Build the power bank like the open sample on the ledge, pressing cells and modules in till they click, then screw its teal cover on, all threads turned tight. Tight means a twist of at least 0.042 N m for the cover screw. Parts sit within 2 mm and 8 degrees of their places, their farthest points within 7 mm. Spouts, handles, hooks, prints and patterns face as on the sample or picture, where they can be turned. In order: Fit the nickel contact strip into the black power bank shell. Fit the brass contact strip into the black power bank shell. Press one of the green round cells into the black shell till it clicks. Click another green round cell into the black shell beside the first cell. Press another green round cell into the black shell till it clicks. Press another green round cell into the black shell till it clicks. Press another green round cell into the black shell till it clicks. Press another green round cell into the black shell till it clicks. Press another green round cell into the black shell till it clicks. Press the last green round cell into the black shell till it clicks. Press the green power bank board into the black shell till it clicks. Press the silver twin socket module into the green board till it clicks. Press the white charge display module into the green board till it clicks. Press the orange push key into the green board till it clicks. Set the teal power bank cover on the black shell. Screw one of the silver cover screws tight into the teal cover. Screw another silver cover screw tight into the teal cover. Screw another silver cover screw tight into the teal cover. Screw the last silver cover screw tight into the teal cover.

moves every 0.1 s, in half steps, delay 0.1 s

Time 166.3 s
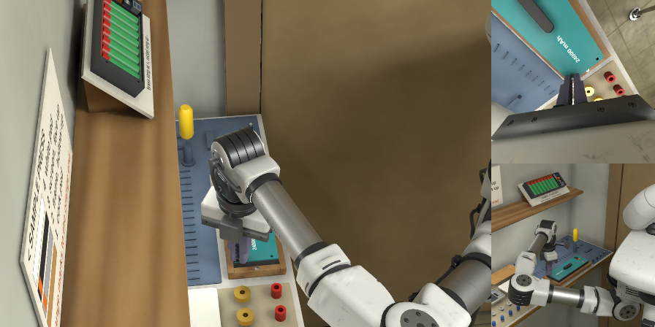C543 R496745459500600500583499445005e547701387

R500502500500626500500e502496498
R500502500500626500500
R500502500500624500500e502494500
R500502500500622500500
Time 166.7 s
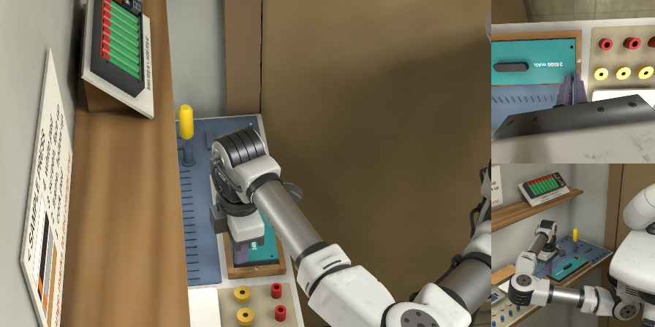C543 R496745459500600500509500400005e547701387

R500502500500612500500
R500502500500596500510
R500502500500558500507
R500502500500522500500
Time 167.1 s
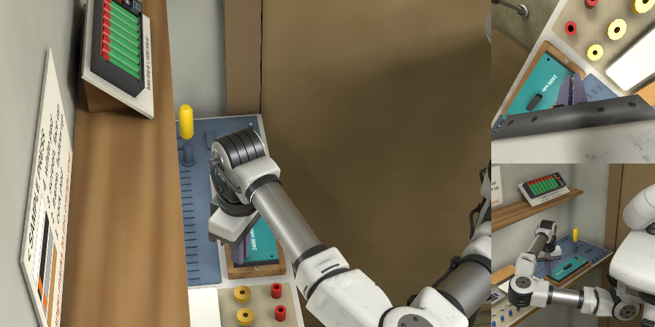C543 R496745460500600500439500421005e546704387

hold
hold
hold
R500498500500494500500
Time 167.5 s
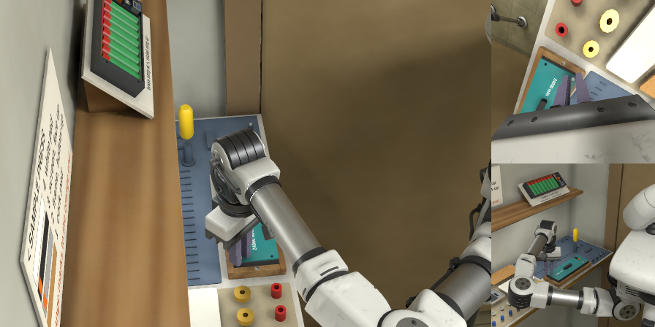C543 R496745459500600500436500423012e546704387

R500498500500462500500e504484501
R500500500500426500500
R500500500500398500500
R500500500500384500500
